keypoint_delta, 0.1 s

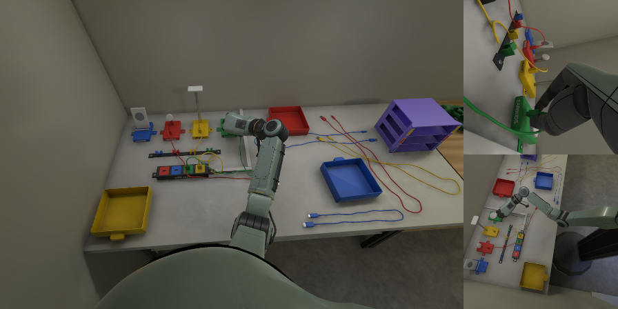R -6 667 678, -15 70 69, -95 -30 10, 1, tips 18 41 149, 21 69 151, 8 53 82, -14 50 72. Base. Head -17 51. Camera 720, 0 78 62, 100 0 0

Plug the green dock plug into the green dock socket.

R498494510497511485505515485t502508498i501492498m500500500r500500499 B500500500 E501500
